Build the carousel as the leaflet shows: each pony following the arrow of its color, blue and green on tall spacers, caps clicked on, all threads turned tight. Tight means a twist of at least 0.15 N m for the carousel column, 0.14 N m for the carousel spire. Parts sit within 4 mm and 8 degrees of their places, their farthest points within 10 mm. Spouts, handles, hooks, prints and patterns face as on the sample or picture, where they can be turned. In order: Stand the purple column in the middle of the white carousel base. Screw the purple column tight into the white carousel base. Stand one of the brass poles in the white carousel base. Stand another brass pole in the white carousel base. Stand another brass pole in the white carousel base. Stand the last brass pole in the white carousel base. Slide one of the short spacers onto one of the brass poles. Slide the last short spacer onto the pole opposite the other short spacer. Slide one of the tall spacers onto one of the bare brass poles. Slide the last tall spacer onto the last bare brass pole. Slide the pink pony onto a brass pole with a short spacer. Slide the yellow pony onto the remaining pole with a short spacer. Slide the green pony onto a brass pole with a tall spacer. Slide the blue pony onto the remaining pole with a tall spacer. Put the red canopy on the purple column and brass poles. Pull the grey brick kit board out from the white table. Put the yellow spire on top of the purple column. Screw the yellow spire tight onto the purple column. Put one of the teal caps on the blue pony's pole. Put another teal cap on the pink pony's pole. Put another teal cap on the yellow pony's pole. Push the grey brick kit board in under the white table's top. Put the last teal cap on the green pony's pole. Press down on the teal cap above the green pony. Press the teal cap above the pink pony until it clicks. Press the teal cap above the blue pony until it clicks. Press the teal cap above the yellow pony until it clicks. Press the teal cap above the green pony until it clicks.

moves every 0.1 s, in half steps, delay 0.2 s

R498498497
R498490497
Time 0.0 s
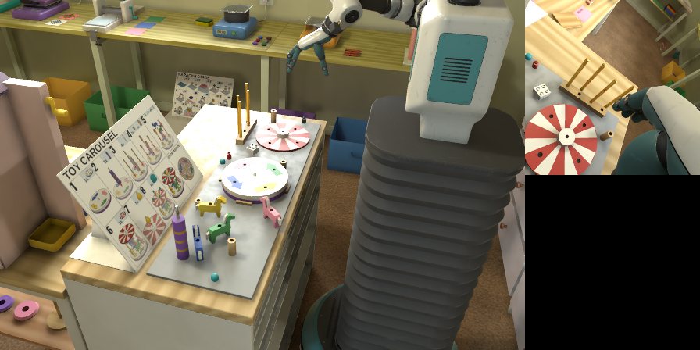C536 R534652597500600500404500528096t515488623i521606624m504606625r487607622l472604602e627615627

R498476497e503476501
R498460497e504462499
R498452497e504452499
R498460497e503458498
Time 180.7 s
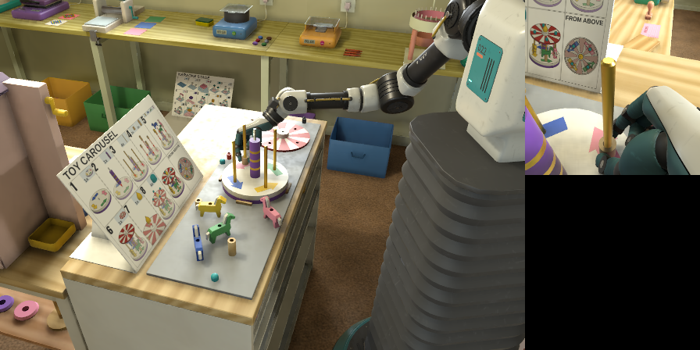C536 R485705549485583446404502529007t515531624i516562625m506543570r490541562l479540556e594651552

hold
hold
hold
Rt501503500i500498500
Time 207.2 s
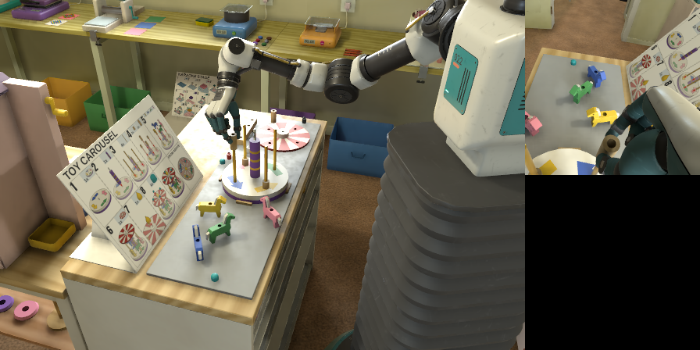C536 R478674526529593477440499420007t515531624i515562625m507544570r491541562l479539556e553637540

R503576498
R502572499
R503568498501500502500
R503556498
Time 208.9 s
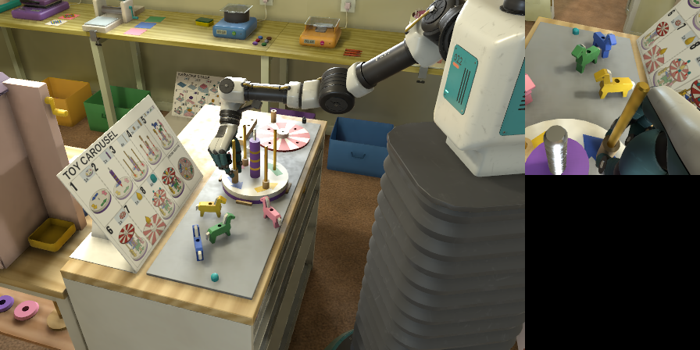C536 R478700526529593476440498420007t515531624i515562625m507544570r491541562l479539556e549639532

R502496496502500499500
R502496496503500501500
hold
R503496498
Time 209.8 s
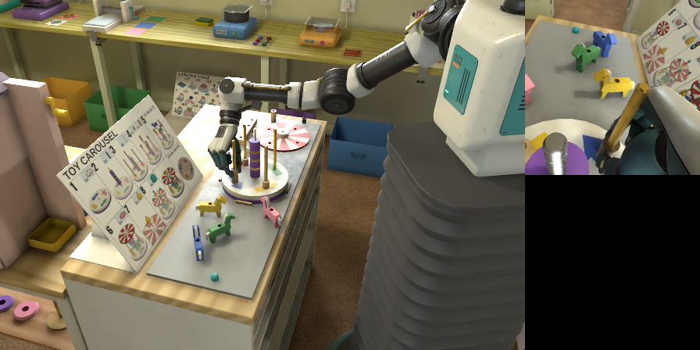C536 R477700526529593477440499420007t515531624i515562626m507544570r491541562l479539556e549639531

Rt500496500i500504500
Rt500494500i500507500m500500501r500500501l500500501
Rt500496500m500500502r500500502l500500502
hold
Rm500500502r500500502l500500502
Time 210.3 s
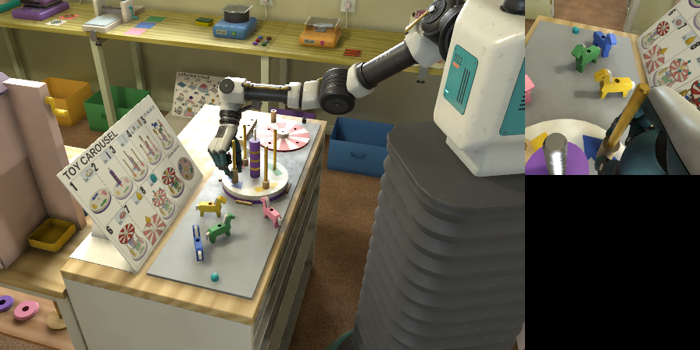C536 R477700526529593477440499420015t515526625i515567626m507544570r491541563l479539557e549639531

R502486499m500500502
R502472499r500499502
R503462498m500500502
R503460498
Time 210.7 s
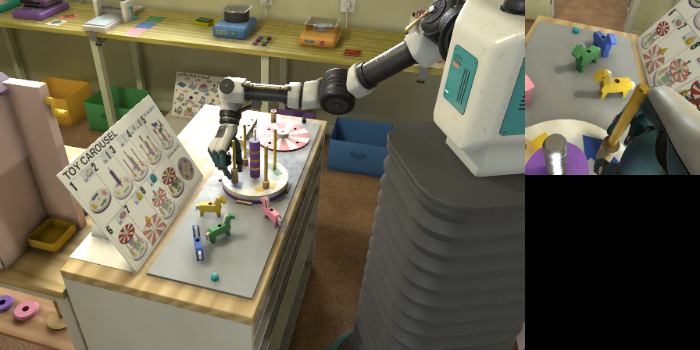C536 R477699526529593477440499420017t515525624i515569626m507544573r491541565l479539559e549639532

R503470498
hold
R503494498
hold
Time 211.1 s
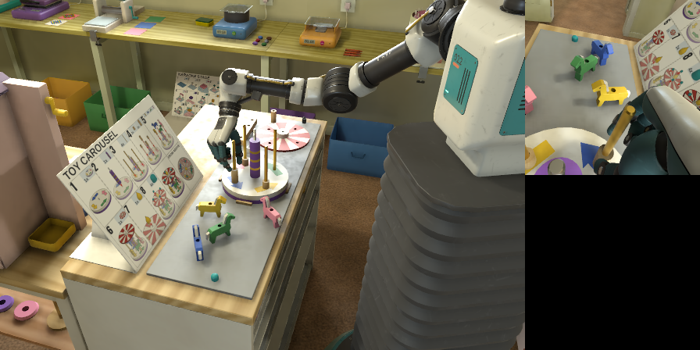C536 R477693526529593477440499420017t515525624i515569626m507544574r491540566l479539559e551640534

hold
R496496505500508500500t500499500i500501500
R491496511500516500500
R486494519500526500500
R482494524500534500500t500499500
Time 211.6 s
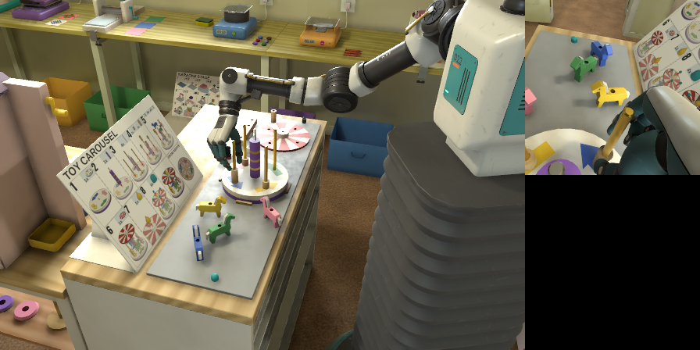C536 R477693527528593476437499422017t515524624i515570626m507544575r491540566l479539559e552639535

R478496529500540500500
R478496529500540500500
R478496529500540500500
R477494527500540500500
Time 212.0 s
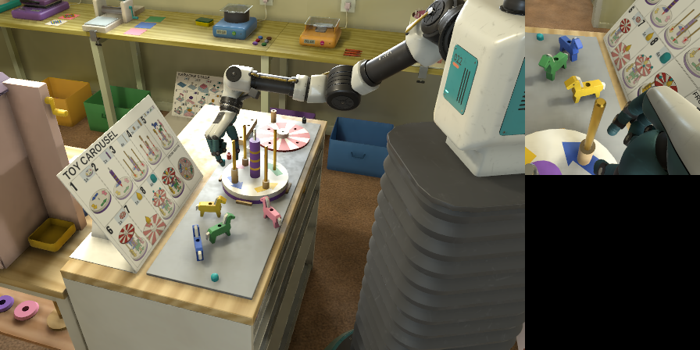C536 R472692532522593469420499440018t515523624i515570626m507544575r491540566l479539559e555640539

R479494526500540500500
R479496526502540499500
R477496527500538500500
R477496527501540502500
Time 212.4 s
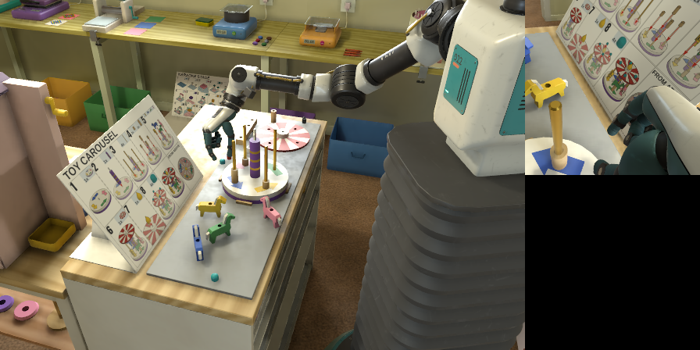C536 R467692538513593464406499466018t515523624i515570626m507544575r491540566l479539559e559641541

R480494528501538502500
R482494524500536500500
R485494517500528500500
R489496509502520499500
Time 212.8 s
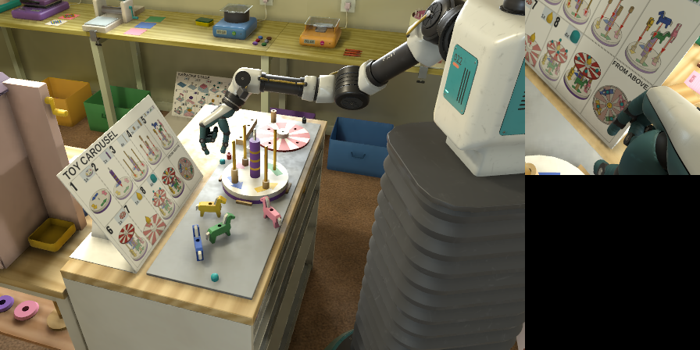C536 R461692544502593462400500493018t515523624i515570626m507544575r491540566l479539559e561642541

R494496506
R500496500501504502500
hold
hold
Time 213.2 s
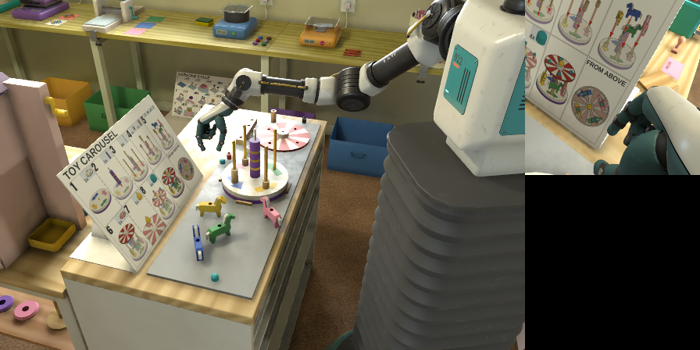C536 R459692547498593462400500505018t515523624i515570626m507544575r491540566l479539559e561642541

B500500499
B501496491
B502488477
B502478460
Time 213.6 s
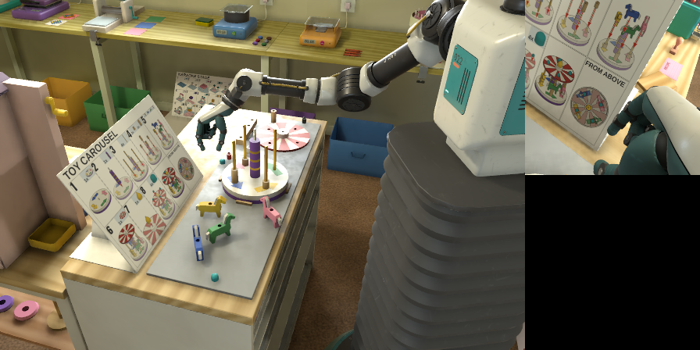C536 R459692547497593463400499506018t515523624i515570626m507544575r491540566l479539559e562643542

B502470446
B503465436
B503462430
B503462428
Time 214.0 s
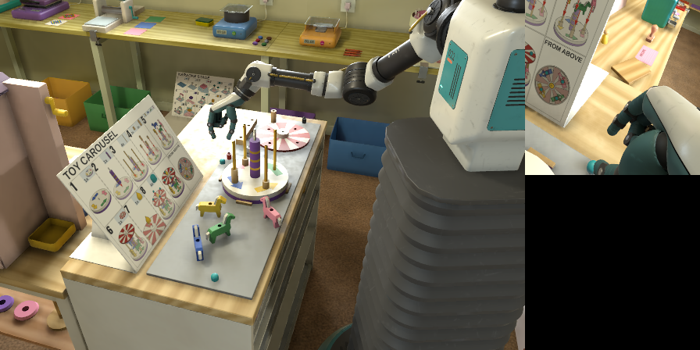C536 R470692574493593463402500518018t515523624i515570626m507544575r491540566l479539559e573642558

R502492492 B502464431
B502468439
B502474452
B502482466
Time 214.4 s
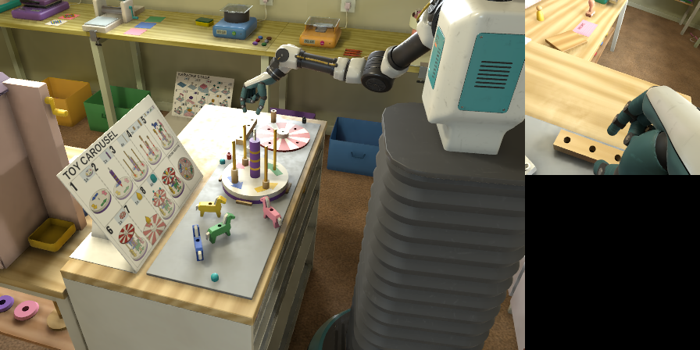C536 R495692616485593465407499538018t515523624i515570626m507544575r491540566l479539559e593643578

B501491483
hold
hold
hold
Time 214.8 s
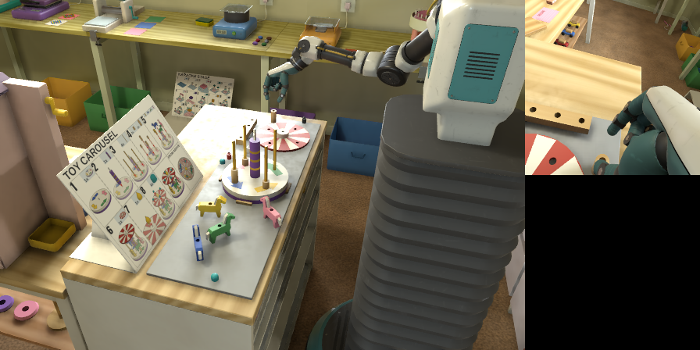C536 R509692631482593467411499545019t515523624i515570626m507544575r491540566l479539559e600643583

hold
hold
hold
hold
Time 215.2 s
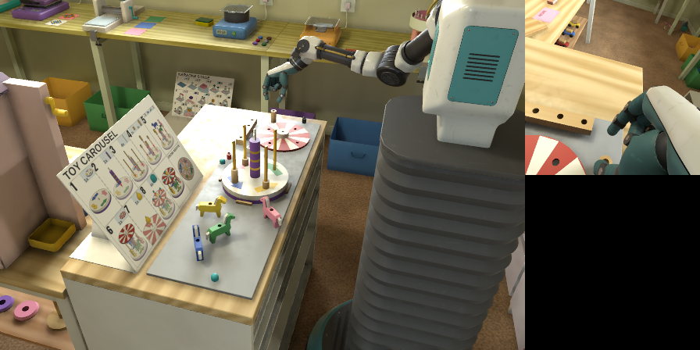C536 R508692630483593467411499545019t515523624i515570626m507544575r491540566l479539559e600642583

hold
hold
hold
R504508499
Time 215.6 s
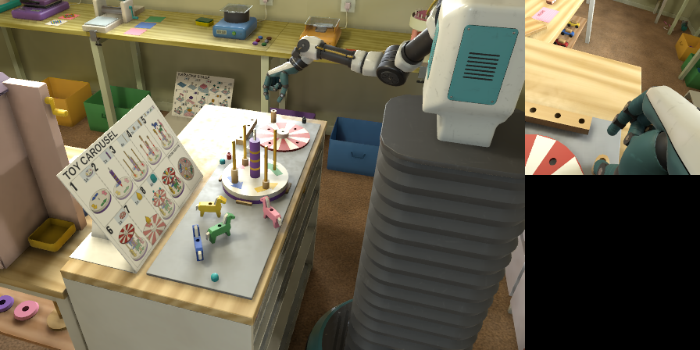C536 R508692630483593467411499545019t515523624i515570626m507544575r491540566l479539559e600643584

R507520503
R504526502
R501524497
R499514496
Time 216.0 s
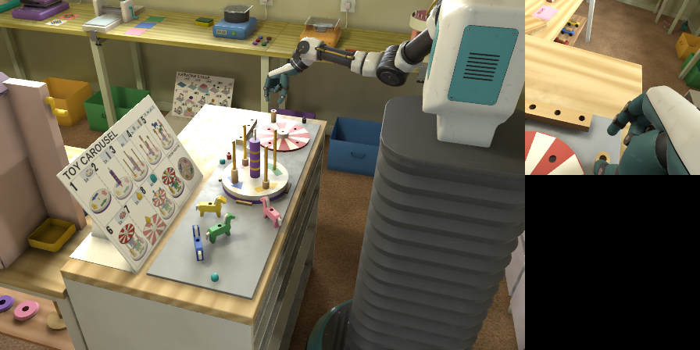C536 R509695631483593467411499545019t515523624i515570626m507544575r491540566l479539559e599643583

hold
hold
hold
hold
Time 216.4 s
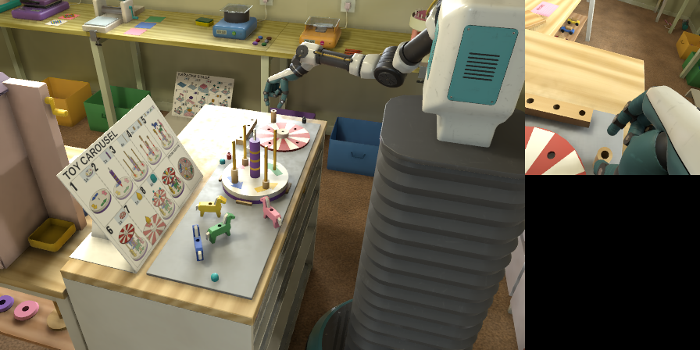C536 R509698631483593467411499545019t515523624i515570626m507544575r491540566l479539559e598643582

hold
R503496498
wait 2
R502494499
hold
R501498497
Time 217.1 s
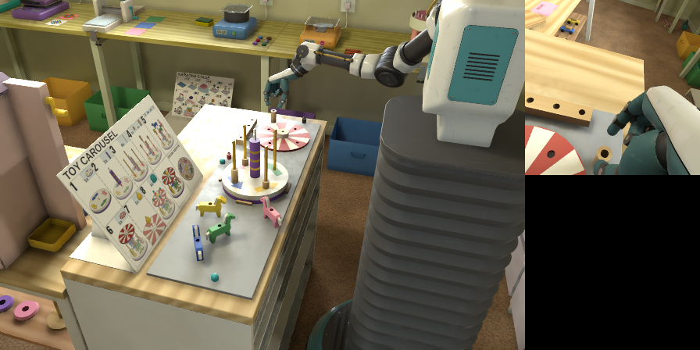C536 R509698631483593467411499545019t515523624i515570626m507544575r491540566l479539559e598643582

R501516497
R501534497
R501542497
R501536497
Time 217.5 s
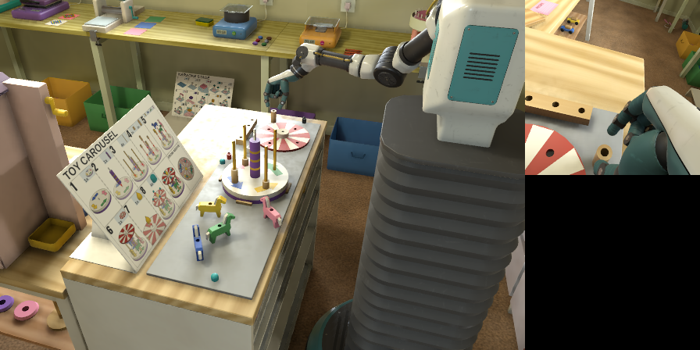C536 R509702631483593467411500545019t515523624i515570626m507544575r491540566l479539559e596643582

R501520497
hold
hold
hold
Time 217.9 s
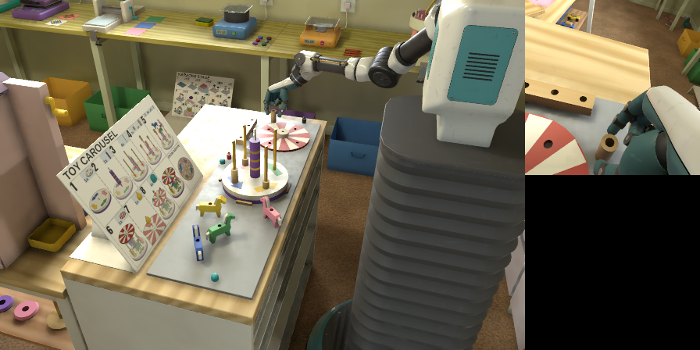C536 R509707631482593467411499545019t515523624i515570626m507544575r491540566l479539559e593643581

R502496496
Rt500505500i499494500
hold
Rt500505500i500493500
Rt500504500i501492500
Rt500504500i501493500
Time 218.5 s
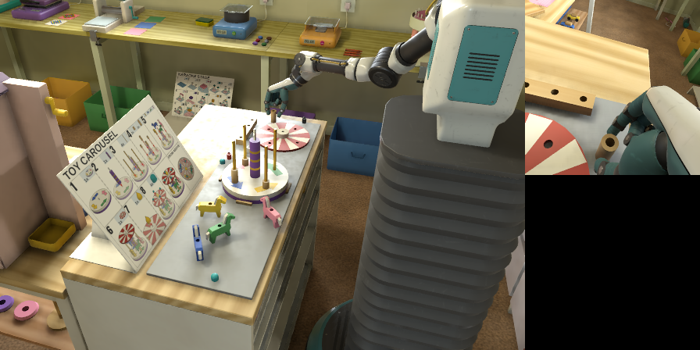C536 R509707631483593467411499545012t515527624i515565626m507544575r491540566l479539559e593643581

Rt500504500i501493499
Rt501503499m500500499r499500499
Ri501495498m500500497r499501498l500500499
Rr500500497l500500498
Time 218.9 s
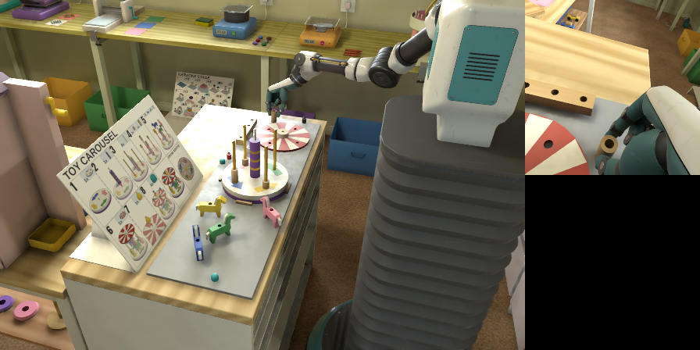C536 R509707631483593467411499545007t515529625i516560626m507544575r491540566l479539559e593643581

Rt500504499m500500497
Ri500497499m500500497r500501498l501500498
hold
hold
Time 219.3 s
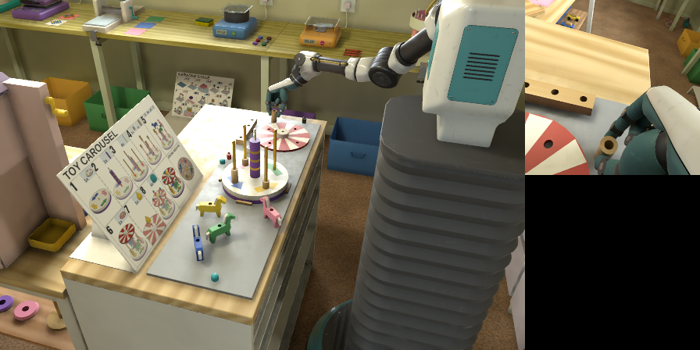C536 R509707631483593467411499545008t515528624i516559626m507544570r490541563l479540557e593643581

R501476497
R499452498
R495428503499504498500
R493412507501508497500
R485400510501510497500
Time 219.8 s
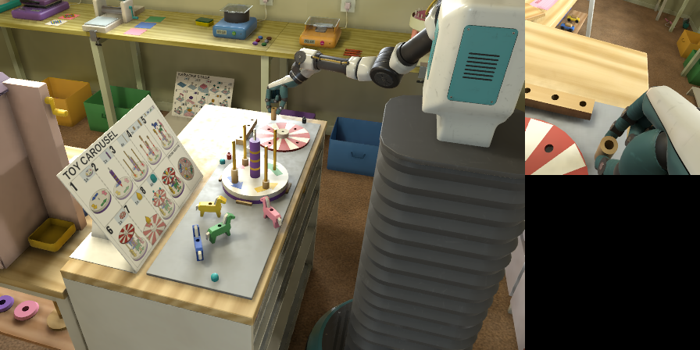C536 R508701631483593467411500546008t515529624i516559626m507544569r490541562l479540556e596643582

R483396511499510498500
R481394511499510498500
R483398511499510498500
R483402511499510498500
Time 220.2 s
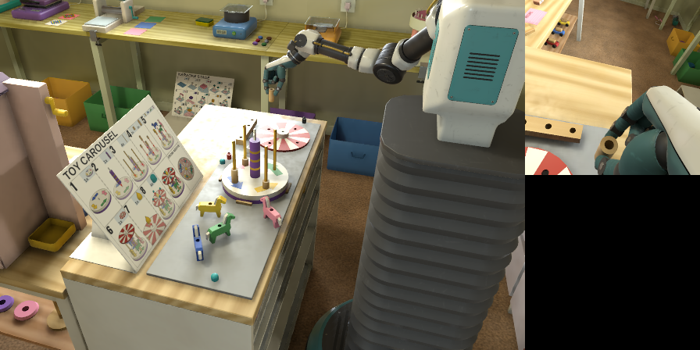C536 R505681634482593468415501552008t515529624i516559626m507544569r490541562l479540556e596639586

R485410510499510498500
R487430506501508497500
R491448504
R497472499500502500500
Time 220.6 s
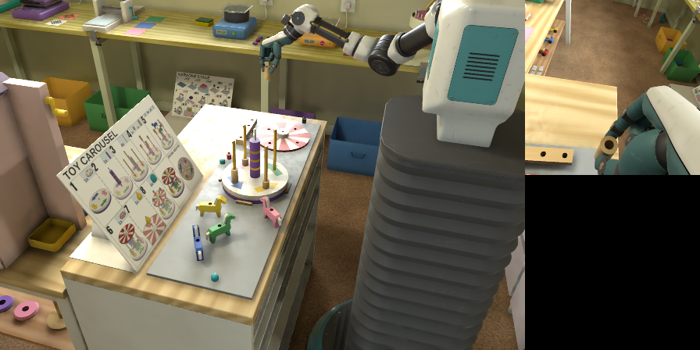C536 R502663637481593469419503558008t515529624i516559626m507544569r490541562l479540556e592634588

hold
hold
R501496497
hold
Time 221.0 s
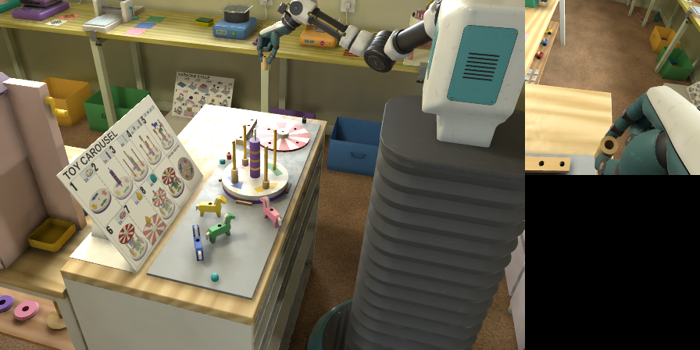C536 R501658637481593469420503559008t515529624i516559626m507544569r490541562l479540556e591633589

B499504500
B496511500
B493519500
B490527500
